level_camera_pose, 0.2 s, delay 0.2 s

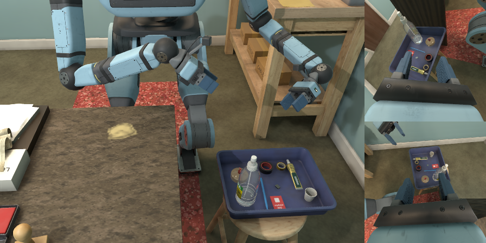R 94 520 818, 82 55 -19, -5 -26 -96, 56. L 398 668 906, -71 43 -55, -32 50 81, 57. Camera 1349, 0 64 77, 100 0 0
R523630455582555481495474404056 L599667476429543445468550581057

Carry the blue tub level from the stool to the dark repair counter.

R535651461578560484500475403050 L603681478429551451478550584050
